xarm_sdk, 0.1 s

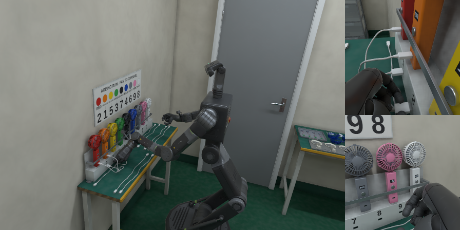R 435 -250 162, 67 33 -66, 66 -67 34, 10, tips 17 29 106, 17 65 108, 7 44 74, -10 40 66, -21 39 60. L 605 235 31, 59 3 -80, 11 -99 5, 4, tips 14 -34 106, 18 -60 109, 6 -45 63, -11 -43 56, -22 -42 51. Base. Camera -194 1559 1023, 27 -88 -38, -95 -32 7
right.set_servo_cartesian([434.8, -250.3, 161.5, 153.1, -41.8, 63.6])
right.set_gripper_position(86)
right.move_thumb(17.3, 29.4, 106.1)
right.move_index(17.4, 64.7, 108.4)
right.move_middle(6.6, 43.6, 74.1)
right.move_ring(-9.8, 40.2, 65.8)
right.move_little(-21.1, 39.3, 59.6)
left.set_servo_cartesian([604.6, 235.4, 30.6, 176.5, -36.4, 8.4])
left.set_gripper_position(35)
left.move_thumb(14.1, -33.5, 105.9)
left.move_index(17.9, -59.7, 109.1)
left.move_middle(6.4, -45.3, 62.8)
left.move_ring(-10.6, -42.7, 55.8)
left.move_little(-22.4, -41.6, 50.6)
base.move(0.0, 0.0, 0.0)

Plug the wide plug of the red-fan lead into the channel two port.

right.set_servo_cartesian([435.6, -250.4, 161.2, 153.2, -41.7, 63.5])
right.set_gripper_position(88)
right.move_thumb(17.2, 29.3, 106.0)
right.move_index(17.2, 64.6, 108.3)
right.move_middle(6.6, 43.6, 74.3)
right.move_ring(-9.9, 40.2, 65.3)
right.move_little(-21.7, 39.4, 59.1)
left.set_servo_cartesian([612.4, 234.5, 31.8, 176.6, -36.4, 9.4])
left.set_gripper_position(4)
left.move_thumb(20.1, -53.4, 94.9)
left.move_index(23.1, -38.5, 94.9)
left.move_middle(6.4, -45.4, 63.1)
left.move_ring(-10.8, -42.8, 55.6)
left.move_little(-21.9, -41.6, 51.1)
base.move(0.1, 0.1, 0.0)
